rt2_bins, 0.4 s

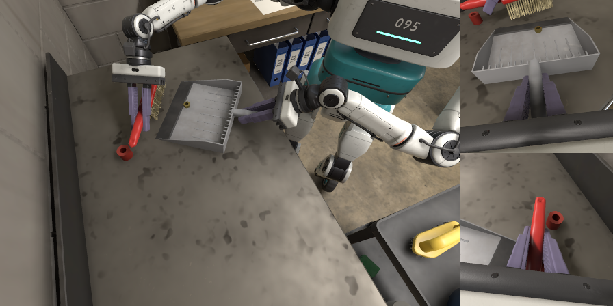R 525 -554 57, 70 24 -67, 32 -95 0, 22. L 357 -301 38, 14 -78 -61, -99 -17 0, 22. Camera 788 -167 636, -44 -18 -88, -40 92 1

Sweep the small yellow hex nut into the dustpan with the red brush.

0 129 126 120 128 128 128 255 128 128 128 128 128 128 255
